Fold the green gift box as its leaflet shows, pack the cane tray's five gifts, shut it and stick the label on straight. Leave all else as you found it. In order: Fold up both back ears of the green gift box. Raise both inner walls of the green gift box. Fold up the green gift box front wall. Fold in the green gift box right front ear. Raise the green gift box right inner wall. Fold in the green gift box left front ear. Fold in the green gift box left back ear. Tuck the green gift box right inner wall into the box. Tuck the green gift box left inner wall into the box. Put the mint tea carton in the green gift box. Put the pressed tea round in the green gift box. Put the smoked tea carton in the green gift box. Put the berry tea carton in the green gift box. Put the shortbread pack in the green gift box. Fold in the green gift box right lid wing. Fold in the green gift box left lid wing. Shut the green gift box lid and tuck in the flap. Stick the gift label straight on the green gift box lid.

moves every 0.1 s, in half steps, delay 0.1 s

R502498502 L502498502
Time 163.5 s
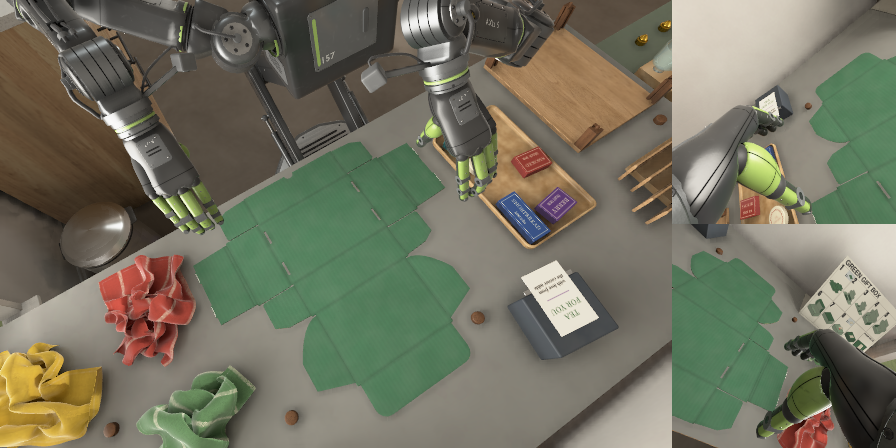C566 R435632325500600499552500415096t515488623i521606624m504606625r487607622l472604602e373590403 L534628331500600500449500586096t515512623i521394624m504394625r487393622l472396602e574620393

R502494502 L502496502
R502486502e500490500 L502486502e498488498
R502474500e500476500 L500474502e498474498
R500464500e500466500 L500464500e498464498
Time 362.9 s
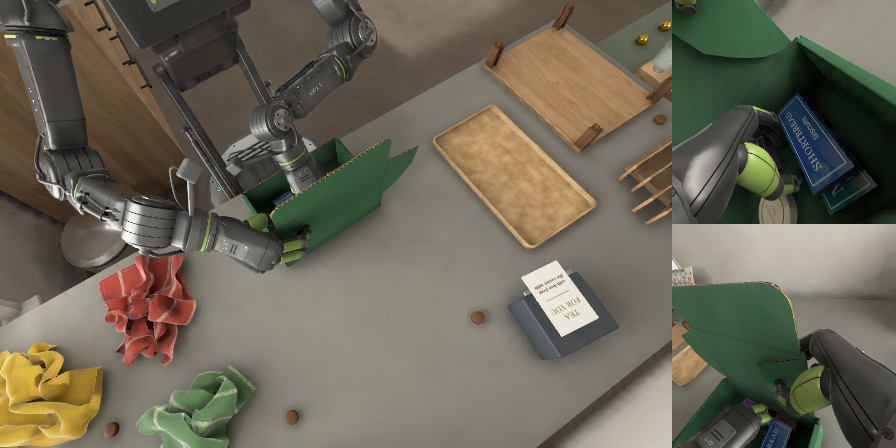C566 R475639312556564553569500427004t516540620i522561623m506557623r490540562l479539557e370637341 L477680337513599505452502588045t515483624i524424625m506422625r490460566l478461560e501643422

Rt500509498i500493499m500485494r500500497l500500498 Lt502508501
Rt501513495i499492497m502485492r500501497l500500498
Rt501517493m501485491l500500498 Li502488500
Rr500501498l500501498
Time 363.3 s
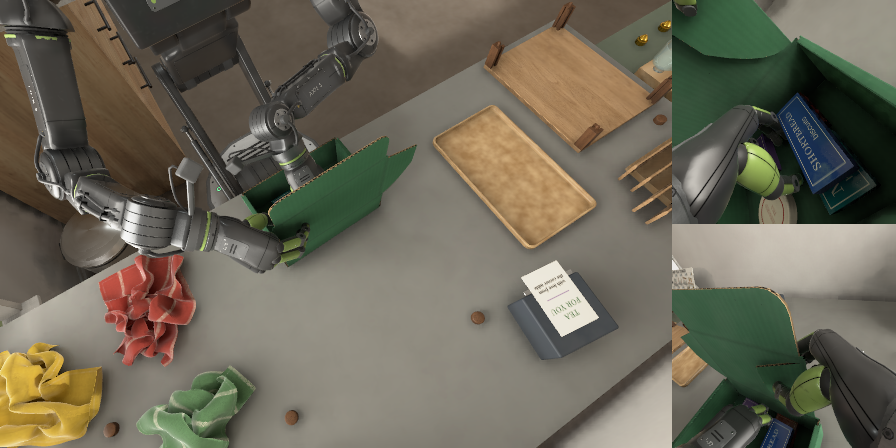C566 R475639312556564553569500428003t515537621i522557623m502554623r490541558l479540554e371637341 L477679337512599505452502588048t515485625i524421626m506422625r490460566l478461560e501642422

R496502502t501514495i499493498m502486494l500500499
R487500513t499503499i500499500m497496499r500500501l500500501 Lt502506500i502491500
R469496510t499499500i500502501m497500500 Lt501501500i500496500m500501500
R443492488t500497500i500504500m499503499 Lt501494499i499502500m500503499r500500498l500500498
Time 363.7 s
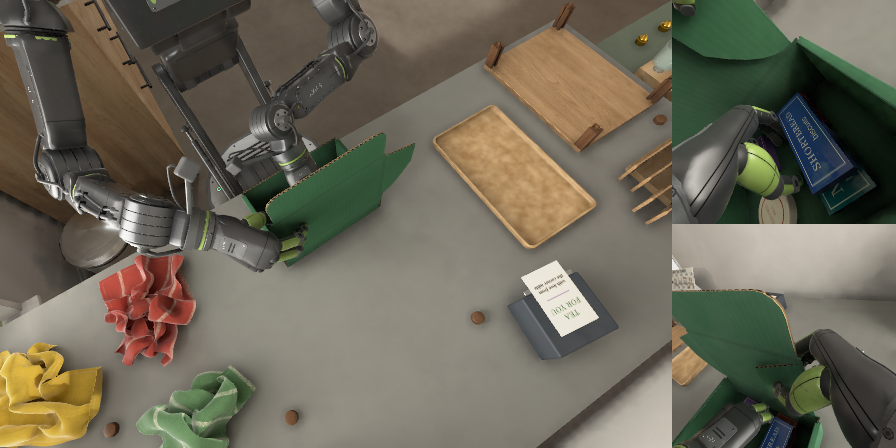C566 R473639313556564553569500428005t515536622i522557623m502555625r490541558l478540553e367638342 L477679337512599505452502588049t515485625i524420625m506423625r490460566l478461560e501642421

R422484466t500495500i500506500m499504499 Lt501488499i499506500m500505499r500500497l501500497
R412480455t500481502i501520502m499517499r500500502l500500502 Lt501487499i499507500m500505499
R419478469495500504500t500488502i501514502m502514500r500500503l500500503 L502510508t502488499r500500497l501499497e504496501
R433480520483500518500t500487501i501514501m503516500r500500504l500500503 L502478508t502493499m500499500r500500497e510488492
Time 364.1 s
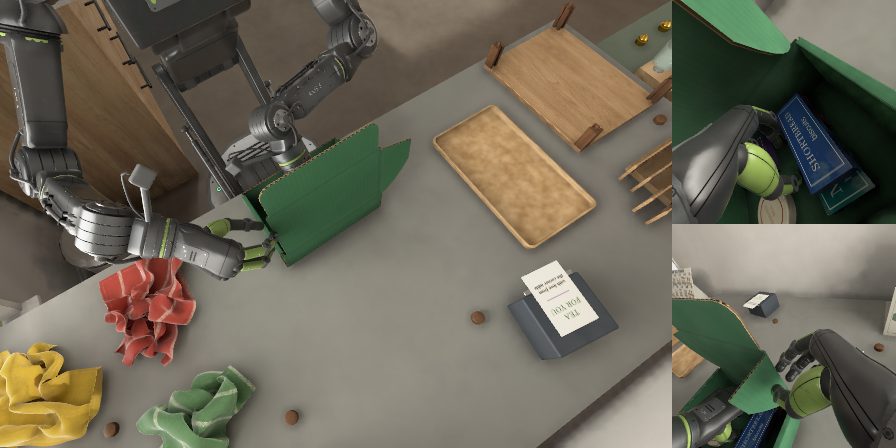C566 R458637307556564553569500427020t515529623i522567624m501562624r490541559l478540554e358635341 L477680337512599505452502588043t514482624i523420625m506427625r490460564l479461557e501642421

R444482568471502531500t500495500i501503500m503507500r499500504 L502442508t500507501i501504500m500496501r500500499l500500499
R450484592467504538500m503504500l500500502 L502412504t499510501i501498500m500494501r500499503l500501503
R466488593463504540500t500498501m502501501r500500502 L499406504
R505502585465502541500m502500501r500500502 L499410502m500498500
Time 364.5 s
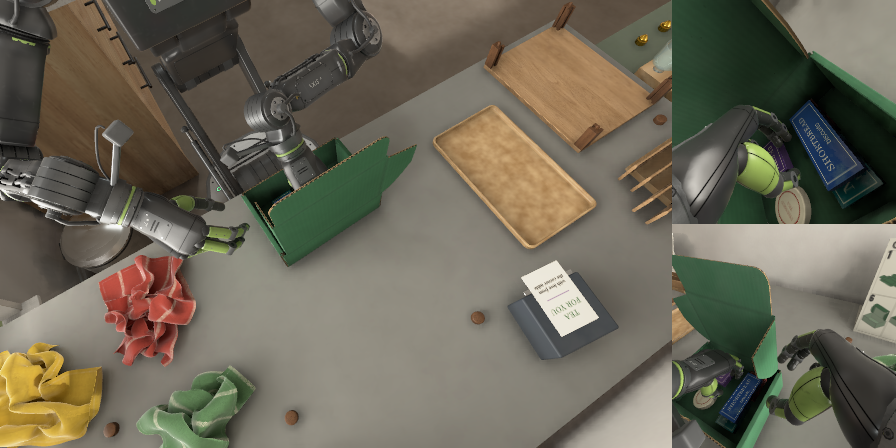C566 R445634317542582538567500426045t515517624i524578625m504577624r490541564l478540557e344629342 L477669338512599506452500588041t515480624i524424625m506424625r490460563l479460556e503639419

R545510572467504541500l501500501 L512416508498500506500t500494500i500505500m500505500r500501502l500500502e524468482
R576518559469504539500r500499501 L544430535490504522500i500505500m500505500r500501501l500500501e560482536
R590522552468504536500l501499501 L572446561481506538500m500505500e578502594
R596530548470504533500 L581452577477508545500t500499500i499500500m500501500
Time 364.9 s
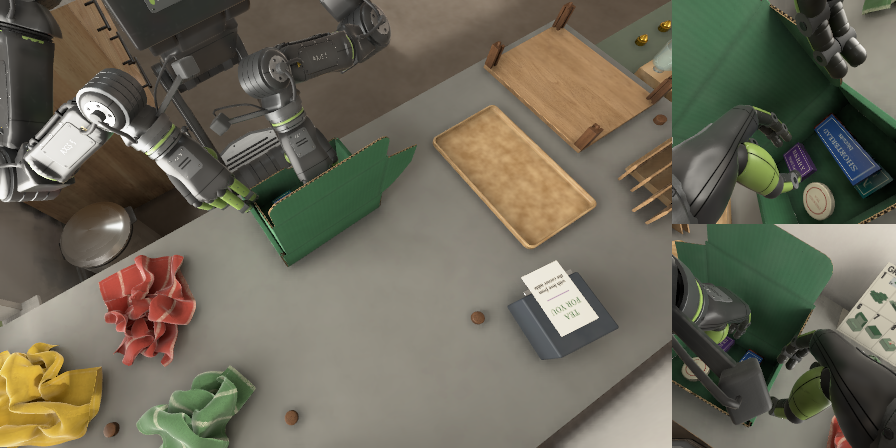C566 R451637331517597515564501423046t515516625i524578625m506577625r490541566l479540559e361628335 L480652340506600503453500588038t515479624i524427625m506426625r490460566l479461560e509634418

R590542539474502528500 L582452575477508545500t501490498i499505499m500505498r500500499l500500499
R579558527480500523500m500501500 L585458570478508543500t500499500i500501500m500501500r499500500l501500500
R566570513486500517500 L592470557480506544500t501490498i500505500m500506499r500500499l500500499
R550582508490500510500 L601488544481504543500t500502501i501499501m500499501r500500501l500500501
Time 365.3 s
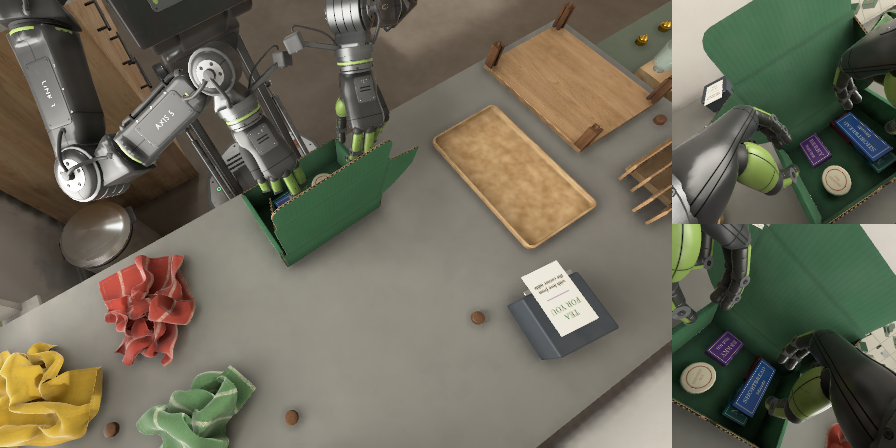C566 R470646338495600496562500422046t515516625i524578625m506577625r490540566l479539559e389629336 L497642355473595488459500591027t515472624i523430625m506430624r490460565l479461559e523635446

R535590505494498505500 L606502529482502541500t500504501i500500501m500500501
R518596502498498503500 L609510511482500541500i500499500m500498501
R503592499e487526520 L602512489482498536500
R496578499e483522515 L585514454486498527500
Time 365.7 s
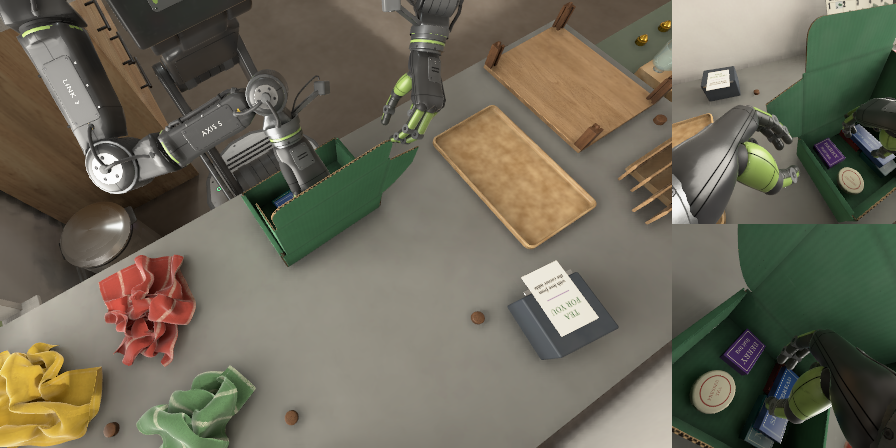C566 R478668339488599491562500422047t515516625i524578625m506578625r490540566l479539559e395635343 L523642360441577475460500592030t515476625i523430625m506430626r490460566l478461560e526633464

R496560499e488518511 L565514426492500519500
R496540499 L545514409494500515500
R496524499 L522510411494500513500
R496520502 L481506432
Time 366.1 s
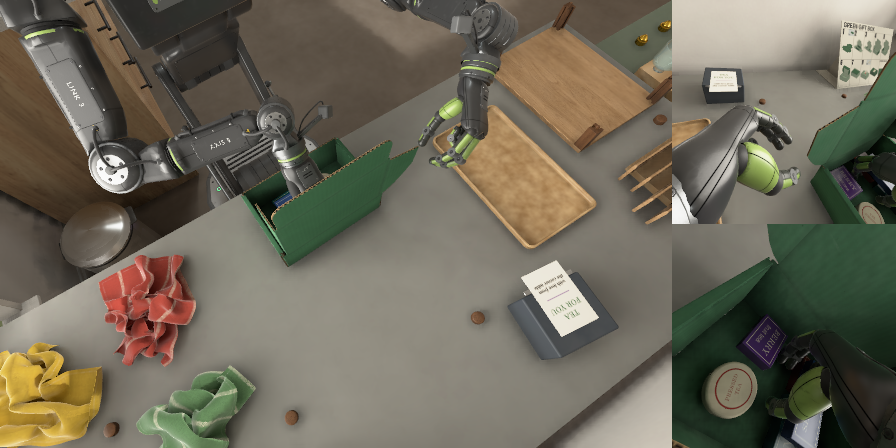C566 R478679339489599491563500422046t515516625i524577625m506578625r490540566l479539559e393637344 L535644346431566470460500592031t515476625i523430625m506430626r490460566l478461560e526633449

R493524503i500502501 L457500456
R492524504 L466498479
L486500493
Ri502504502
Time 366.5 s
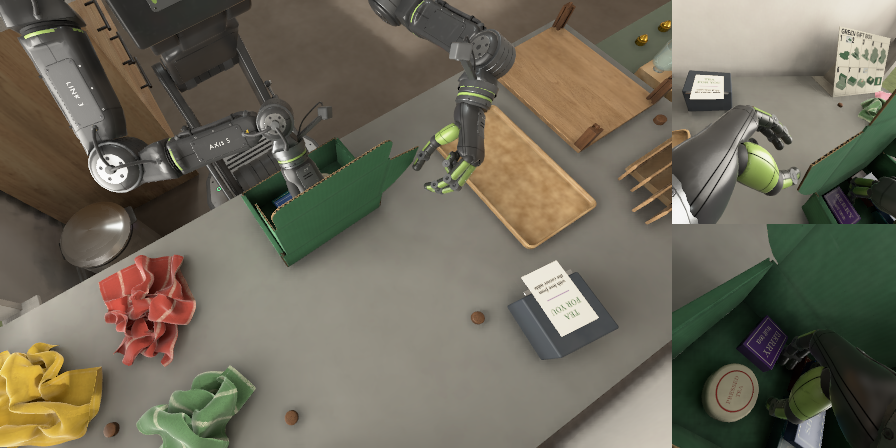C566 R479679339491599490562498422045t514516624i523576625m506578625r490540566l479539559e393638345 L530644336430564469460500592031t515476625i523430625m506430626r490460566l478461560e523633440

hold
Rt502500500 L498498499
Ri503506501
Ri503507501 L498498496
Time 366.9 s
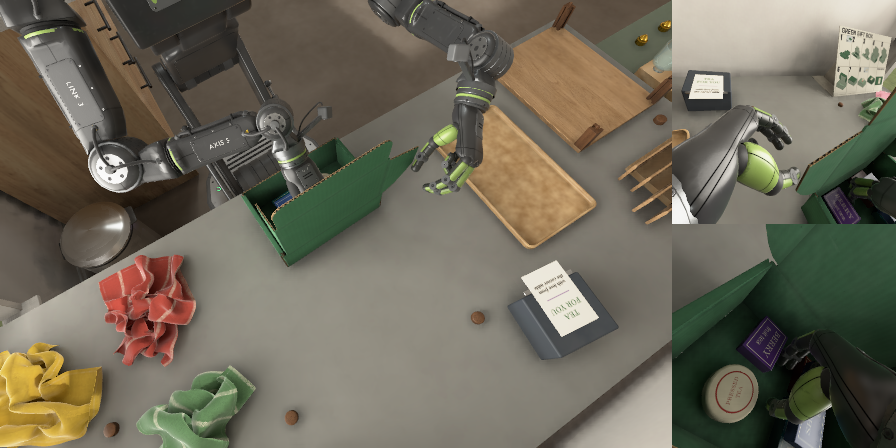C566 R479679338491599490562497422046t514516625i523575625m506578625r490540566l479539559e393638345 L530645336430564469460500592031t515476625i523430625m506430626r490460566l478461560e523633440

hold
Rt502500500i503507501
Ri503508501
hold
Ri503509501
L499500497
Ri503510501 L499502497500498500500t500502500i500498500m500498500
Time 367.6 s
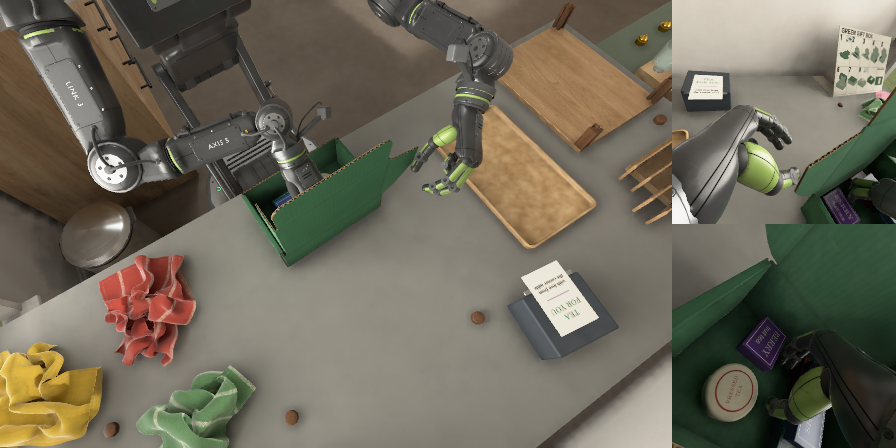C566 R479679338491599489562497422046t515516624i524576625m506578625r490540566l479539559e392638345 L530645336430564469460500592031t515476625i523430625m506430626r490460566l478461560e523633439

L493500510t500503500i500497500m500497500
L480496530t500502500i500498500m500498500
Ri503511501 L469492539t500508500i500493500m500493500
L461490536t500504500i500499500m500499500
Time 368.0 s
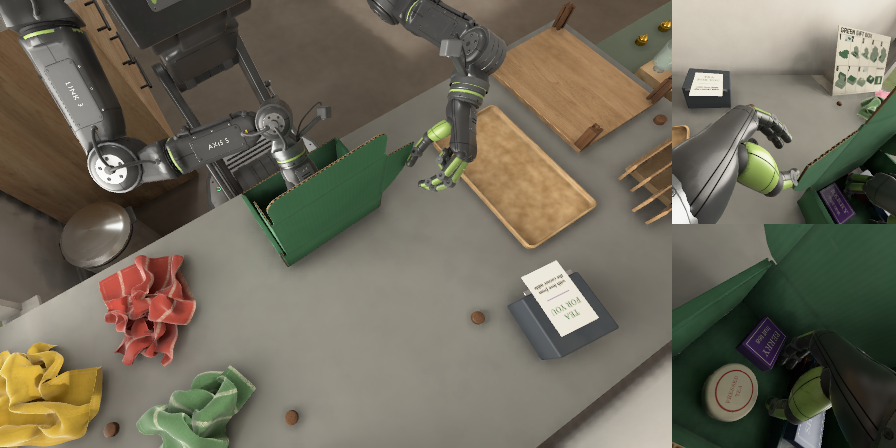C566 R479679338491599489562497422046t515516624i523576625m506578625r490540566l479539559e392638345 L527644340430564469459500591035t515478625i523428625m506427626r490460566l478461560e523634443

Rt502499500i503512501 L455490523t500513500i500492500m500492500
L449490507t501508500i500499500m500499500
L446490490t502509500i500498500m500498500
Ri503513501 L447490478t503500500i500502500m500503500
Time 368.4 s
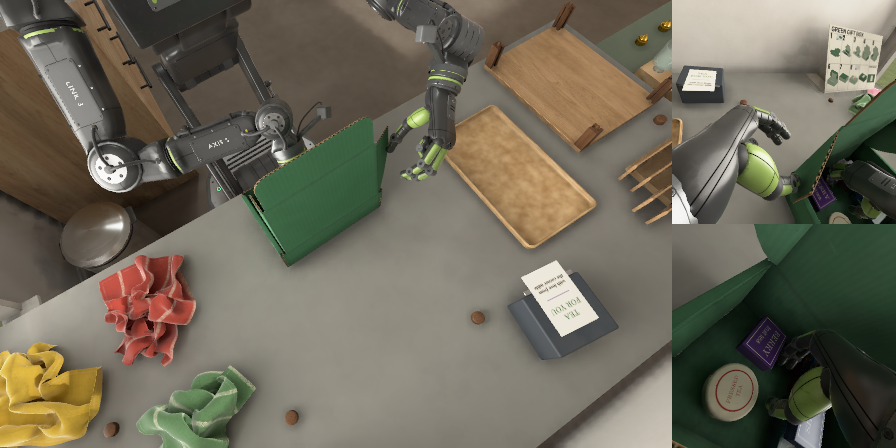C566 R479679338491599489562497422046t515516624i523576625m506578625r490540566l479539559e392638345 L518642344430564469459501591048t512485624i523422625m506422626r490460566l478461560e522637450

L451490469t503495500i500505500m500505499
L454488461t503493500i500502500m500503499r500500499l500500499
Ri504513501 L460488456t504484498i500506499m500506498r500500497l501500497
Rt501498501 L465490455t505475495i499510498m500510497
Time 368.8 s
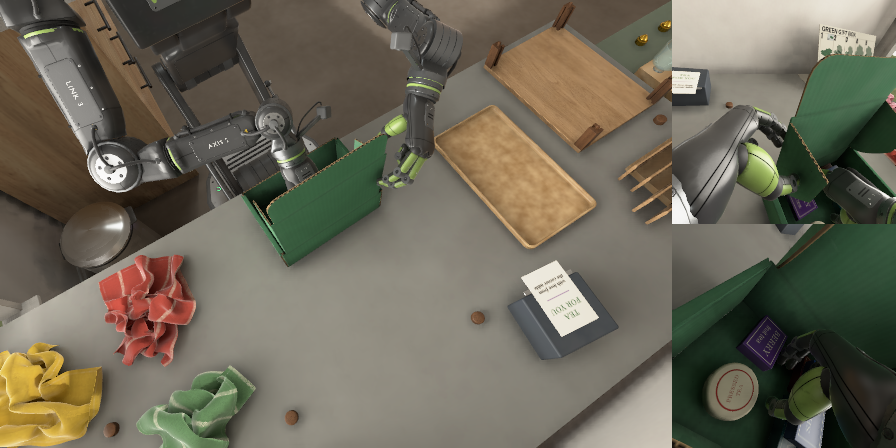C566 R479679339491599489562497422046t515516624i523576625m506578625r490540566l479539559e392638345 L508640338430564469460500592041t512482624i523425625m506426625r490460566l478461560e520639446

Ri504514500 L478494458t504482496i499508498m500508498r500500497l501499497
L488500468t502492498i500505499m500503499r500500497l500500497
L496500481t501494499i500508499m500504500r500500497
Lm500505500l500500498
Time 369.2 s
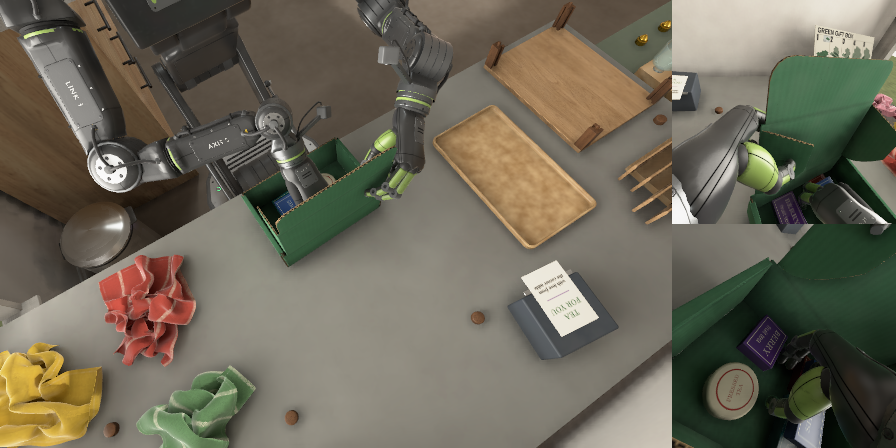C566 R479679339491599490562498422046t515517624i524578625m506578625r490540566l479539559e393638345 L504639331430564469460500591016t514466621i523434624m506434623r490460561l479461555e517638438

Lt502490498m500506500r500499498l500499498
Rt501497501 Lt503488497i500505499m500506499
Ri502511501 L499502497t502488496i499506499m500505499r500499498l500499498
Rt501496500 Lt501497499i500504500m500502500r500499498
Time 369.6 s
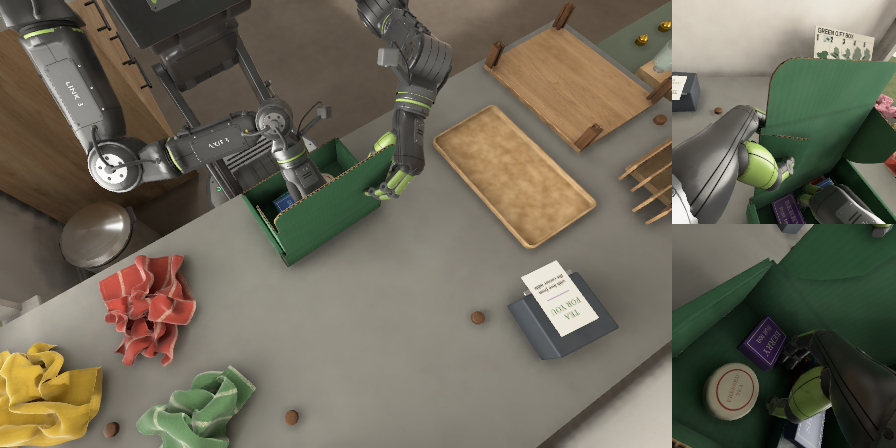C566 R479679339491599490562498422046t515517625i524579625m506578625r490540566l479539559e393638345 L503639330430564469460500591006t515460621i523438623m506441622r490459559l478460553e517638438

Lt501494498i499505499m499502500l500499498
Ri502510501 Lt501491497i499507498m499504499r500499498
Rt502496500 Lt502487496i499508498l500499499
Ri502510501 Lt502487495m500504498r499499499
Lt502484493i499509497m500506497r499499499
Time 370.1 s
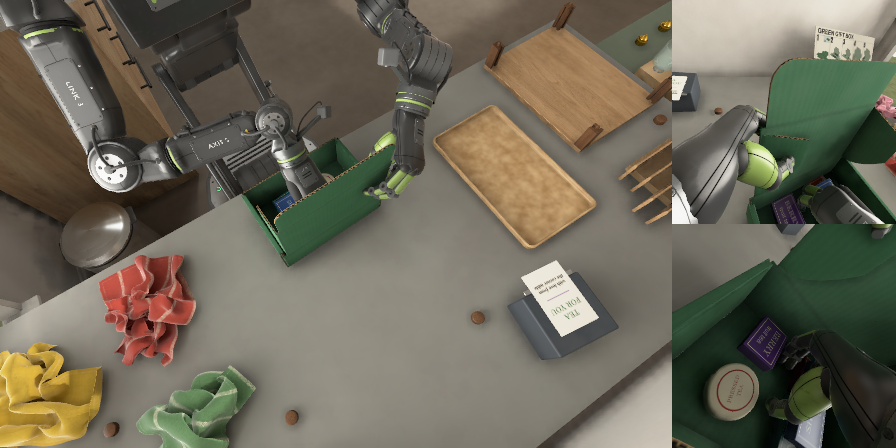C566 R479679339491599489563497422048t515515624i524579625m506578625r490540566l479539559e392638345 L504639330430564469459500591004t515460621i523439624m506442623r490458556l478458551e517638438

Lt502482492i499511496m500507497
Ri502509501 Lt502481492i499512496m500509497
L496500507t501491497i499505499m500504499
L494498520t500499500i499500500m499500500
L516494537t500502500i499498500m499497500
Rt502499501 L552488552t500504500i500496500m500496500
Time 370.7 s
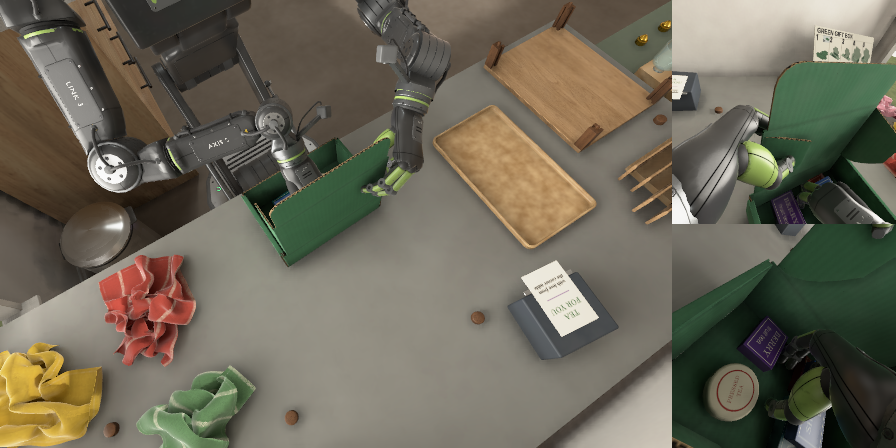C566 R479679339492599489563497422049t515515624i524578626m506578625r490540566l479539559e392638345 L503639332430564469460500591005t515461622i523439624m506442623r490457556l478458551e518639440

Ri502509501 L573480559t500512501i500490500m500491500r500501502l500500501
L574478558t500515502i501487501m501487501r500502504l501502503
Rt501499500i502508500 L560456540504496483500i501489500m501490501r500501503l500501503
L540424515508490460500i501498500m500496501r500501506l501502505
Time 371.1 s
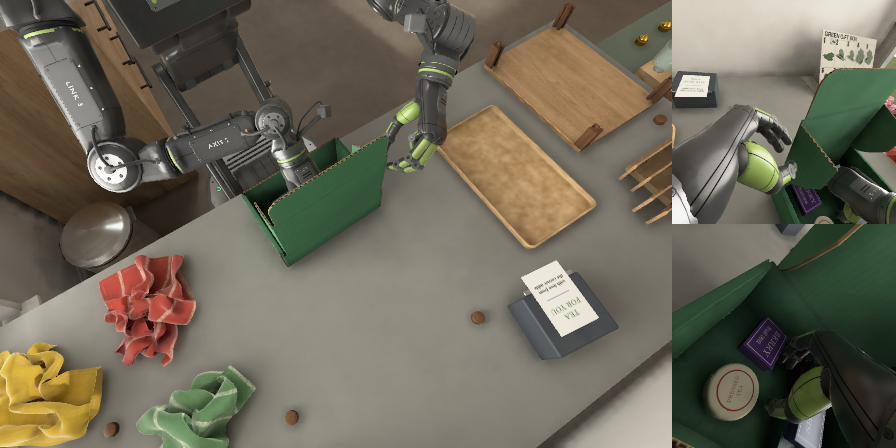C566 R479679339491599490563497422048t515515625i524579626m506578625r490540566l479539559e392638345 L516636344430564469459500591026t515471623i523429625m506432624r490459558l478459552e523636449

R493526500i502508500 L517402492510486446500i500503500
Rt501500500 L500400478510484446500t500501500r500501504l500500503
L480404465509482448500t500501500r500500502l500500502
Ri502507501 L464410454508480452500r500500502
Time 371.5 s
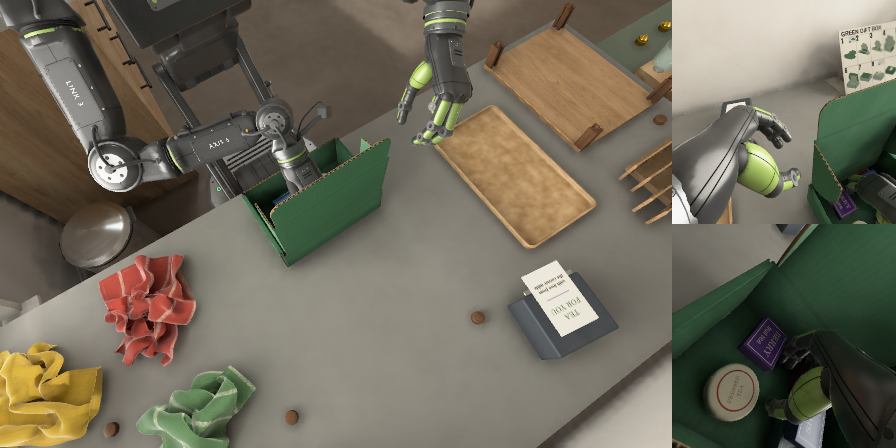C566 R479679339491599490563497422049t515515625i524579625m506578625r490540566l479539559e393638345 L522616344464587468451512587035t515478624i524427625m506428625r490460564l478460557e532620440

L446424444506482456500r500500502
L435438436502484458500l501500501
Ri502507501 L425462432499488466500
Rt502501500 L418484432496492473500
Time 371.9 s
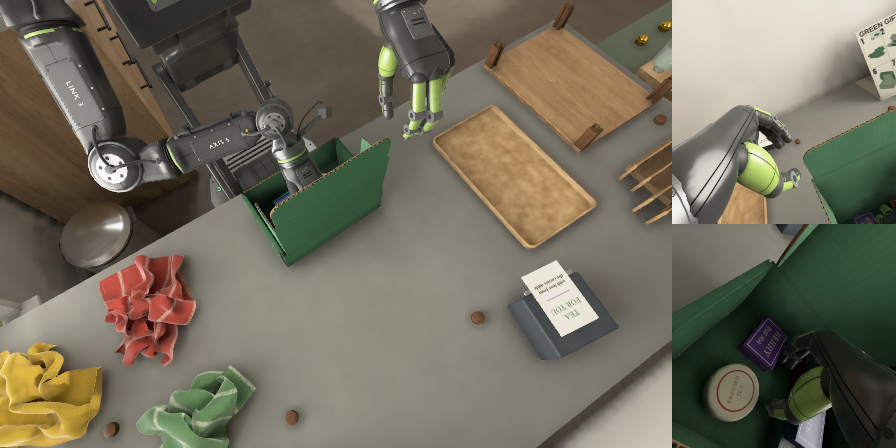C566 R479679339491599490563497422049t515515625i524578625m506578625r490540566l479539559e393638345 L513602334495595468447525581035t515478624i524428625m506428625r490460566l478461559e530611423

L418498435496494478500
Rt501502500i502506501 L424502441496496481500
L448502460498498489500
L480500484
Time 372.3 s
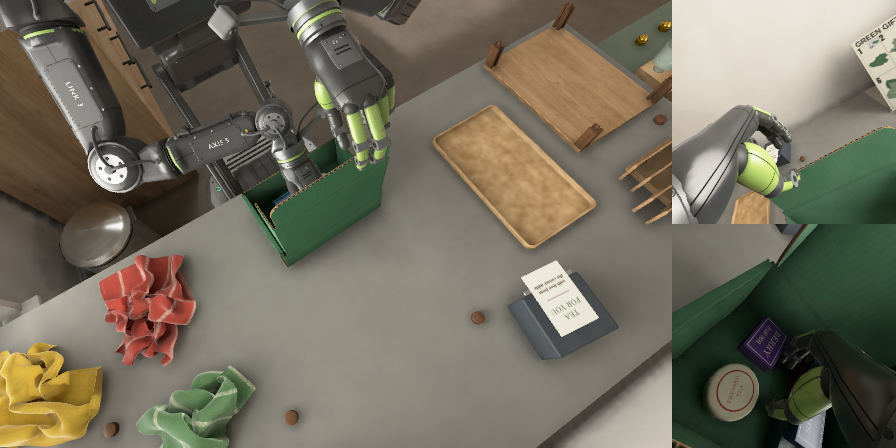C566 R479679339492599490563497422049t515515624i524578625m506578625r490540566l479539559e393638345 L496601320513593466448536577036t515478624i524428625m506428625r490460566l479461559e519606406

hold
Rt501503500
hold
hold
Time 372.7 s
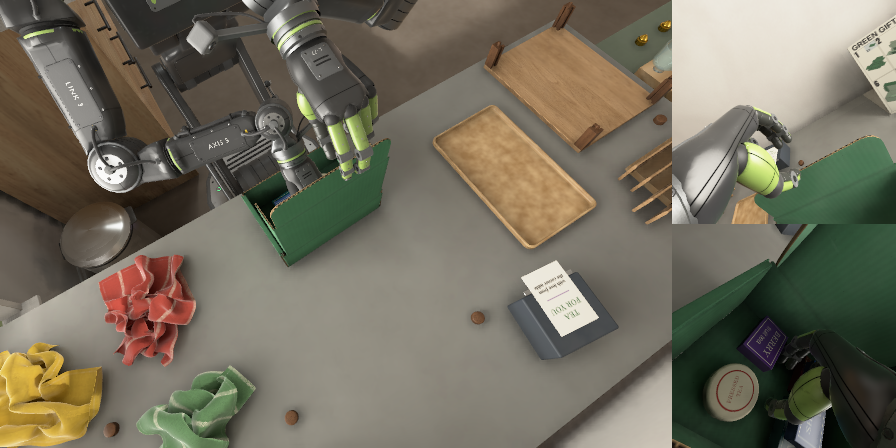C566 R479679339492599490563497422049t515515624i524578626m506578625r490540566l479539559e393638345 L493600318515593465448537577036t515478624i524428625m506428625r490460566l479461559e517606404

hold
Rt501504500 L504502498
Ri501505501
Rt501504499i501505500 L503502499
hold
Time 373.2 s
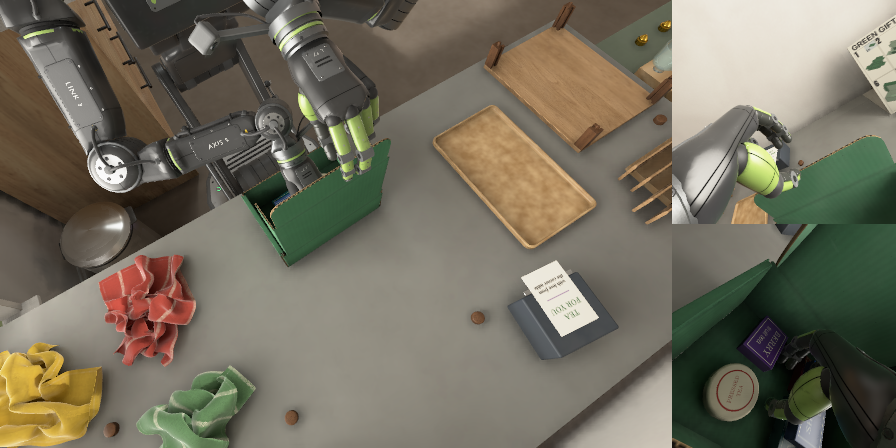C566 R479679339492599490563497422048t515515624i524579626m506578625r490540566l479539559e393638345 L494601318515593465448537577036t515478624i524428625m506428625r490460566l479461559e517606404

hold
Rt501504500i501504501 L498520503497500498500
L494540508495500497500
L494544508
Rt501504500i501503501 L497532505497500498500t500496500i500505500m501504500e506518516
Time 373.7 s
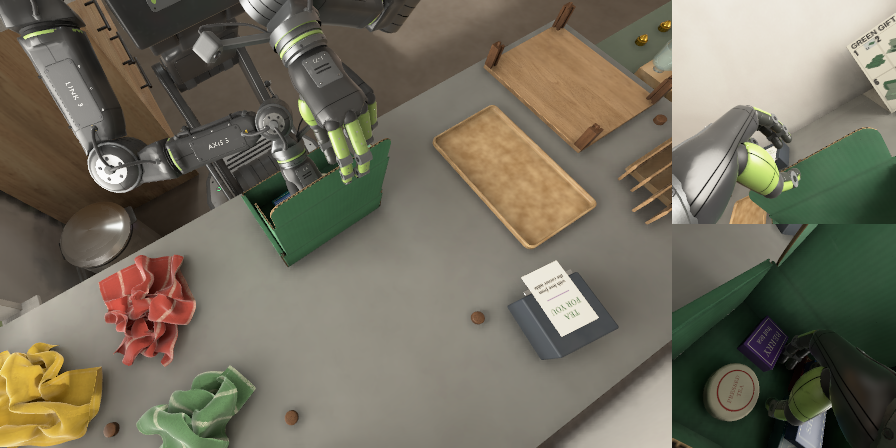C566 R479679339492599490563497422048t515515624i524579625m506578625r490540566l479539559e393638345 L493605319516592463449539576036t515478624i524428625m506428625r490460566l479461559e517610406

Ri502503501 L498520503
Li500505500m500505500
Lt500497500i500505500m500505500
Rt501505500 Lt500497500i500505500m500505500
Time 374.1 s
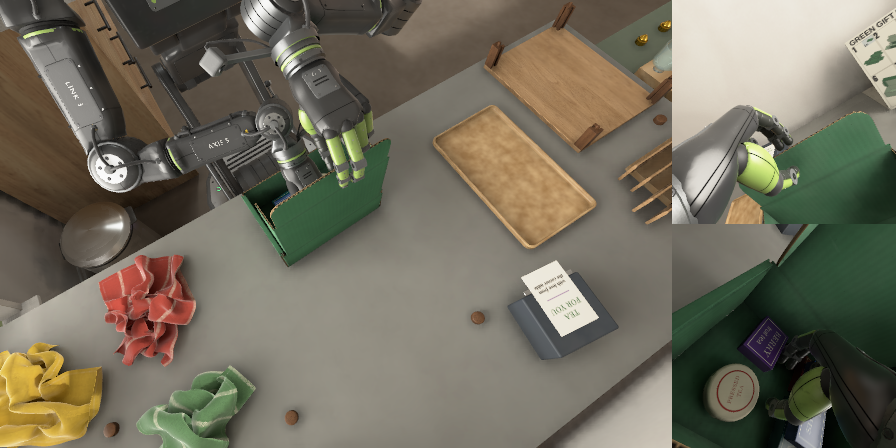C566 R479679339492599490563497422048t515516624i524578625m506578625r490540566l479539559e393638345 L493610320517591462449541576028t515475624i524433625m507432625r490460566l479461559e518612408

Ri501503501 Li500505500m500505500
Lt500497500i500505500m500505500
Ri501502501 Lt500497500i500505500m500505500
Rt501504500 Lt500497500i500505500m500505500
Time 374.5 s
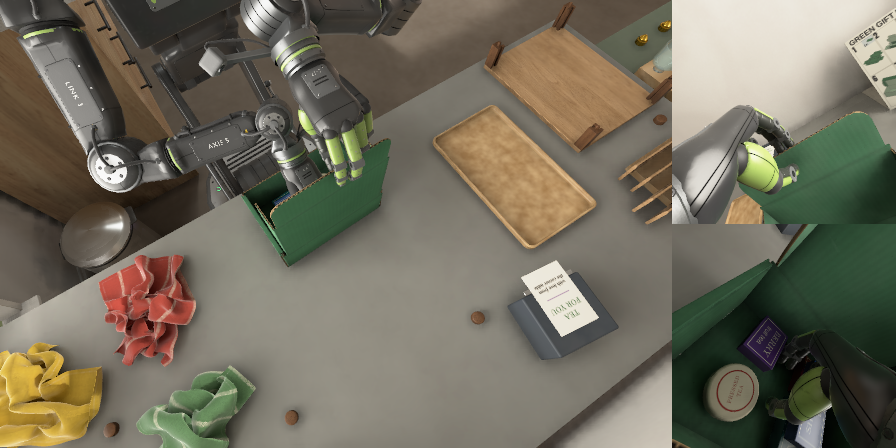C566 R479679339492599490563497422047t515516624i524579625m506578625r490540566l479539559e393638345 L493610320517591462449541576019t515472624i524439625m506438625r490460566l479461559e518612408

Lt499496500i500505500m500505500
Li500505500m500505500
Lt500496500i500506500m500505500
Lt500496500i500505500m500505500
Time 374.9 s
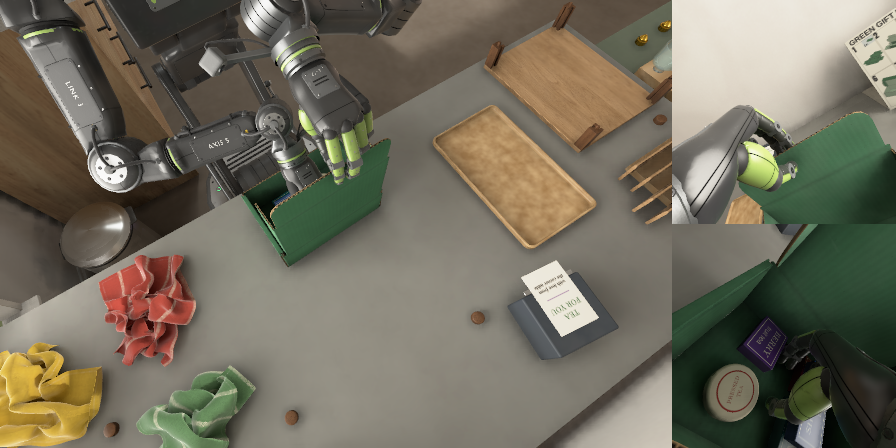C566 R479679339492599490563497422047t515516624i524578625m506578625r490540566l479539559e393638345 L493610320517591462449541576008t515468624i524445626m506444625r490460566l479461559e518612408

Lt500496500m500504500
Lt500499500m500501500
Lt501488496i498508497m499505497r500500498l500500499
Lt503476490i496514494m499510494r500500497l500500497
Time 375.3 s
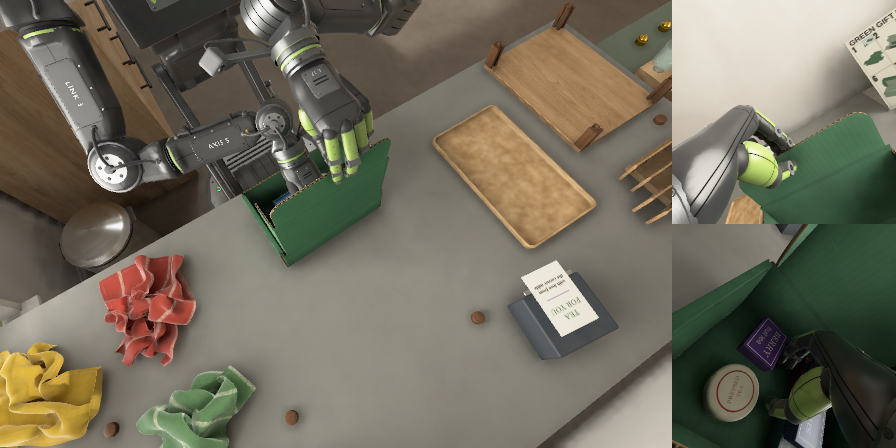C566 R479679339492599490563497422047t515516624i524578625m506578625r490540566l479539559e393638345 L493610320517591462449541576003t515466625i524447626m507449626r490460566l479461559e518612408

Ri502501502 L501500498t504468484i495517491m498514491
Lt504469485r500500497
Rt501502501i502502501 Li495516493m497514492r500500497l501499498
Rt500498500 L500498500497500498500m497514492l501499498
